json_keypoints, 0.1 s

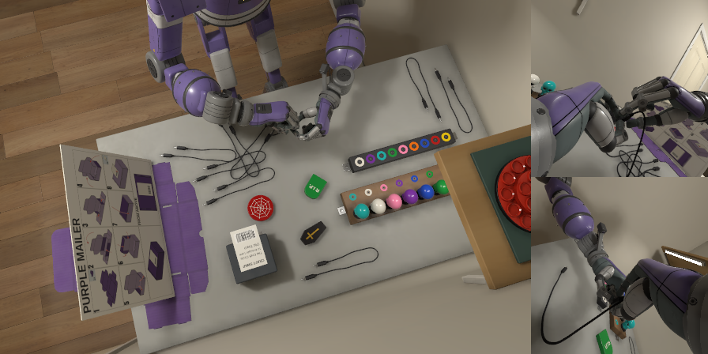R 410 -33 151, 47 38 -80, 10 87 48, 9, tips 15 30 124, 15 64 126, 6 43 75, -10 40 66. L 422 -31 131, -1 -97 -26, -93 11 -36, 0, tips 19 -35 106, 20 -55 108, 6 -46 63, -10 -43 56. Base. Camera 733 -263 1181, -21 10 -97, 41 91 1
{"right": {"points": [353.4, -78.6, 246.3, 408.4, -45.4, 143.8, 411.3, -20.2, 157.7], "thumb": [15.3, 29.7, 124.3], "index": [15.4, 63.7, 125.7], "middle": [6.3, 43.5, 74.5], "ring": [-10.4, 40.3, 66.4]}, "left": {"points": [422.7, 85.0, 162.4, 412.3, -29.8, 127.6, 430.8, -31.9, 134.8], "thumb": [19.0, -35.4, 106.2], "index": [19.7, -55.4, 108.3], "middle": [6.5, -45.5, 63.2], "ring": [-10.1, -43.0, 55.8]}, "base": [0.0, 0.0, 0.000]}

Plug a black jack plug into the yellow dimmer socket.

{"right": {"points": [353.4, -78.7, 246.2, 408.6, -42.9, 145.2, 411.0, -22.8, 156.2], "thumb": [15.3, 33.8, 124.2], "index": [15.9, 57.7, 125.7], "middle": [6.3, 43.7, 74.7]}, "left": {"points": [422.8, 85.0, 162.6, 412.3, -29.7, 127.6, 430.8, -31.9, 134.9], "thumb": [20.1, -44.5, 101.3], "index": [20.6, -47.1, 103.4], "middle": [6.5, -45.5, 63.1], "ring": [-10.1, -43.0, 56.1]}}
